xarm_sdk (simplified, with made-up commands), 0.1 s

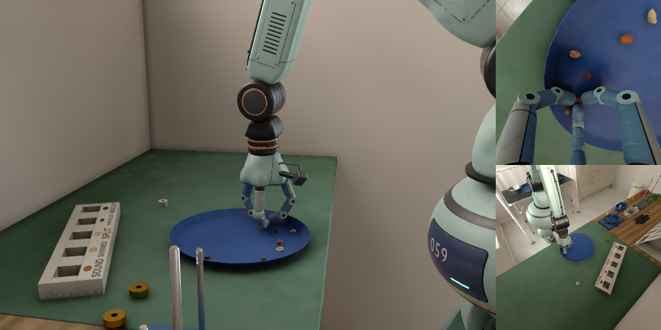R 312 -244 9, -5 -5 -100, 100 5 -5, 11, tips 0 -13 132, 12 7 133, -12 7 133. Base. Camera 523 631 363, -19 -95 -25, -98 20 0
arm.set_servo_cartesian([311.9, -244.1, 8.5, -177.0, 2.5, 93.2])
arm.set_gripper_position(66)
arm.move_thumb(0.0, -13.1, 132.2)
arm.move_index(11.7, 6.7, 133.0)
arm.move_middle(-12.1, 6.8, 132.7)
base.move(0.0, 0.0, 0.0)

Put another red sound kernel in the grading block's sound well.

arm.set_servo_cartesian([311.3, -244.7, 2.6, -177.1, 2.5, 93.2])
arm.set_gripper_position(22)
arm.move_thumb(0.0, -9.1, 132.7)
arm.move_index(7.1, 3.9, 132.9)
arm.move_middle(-8.1, 4.8, 132.6)
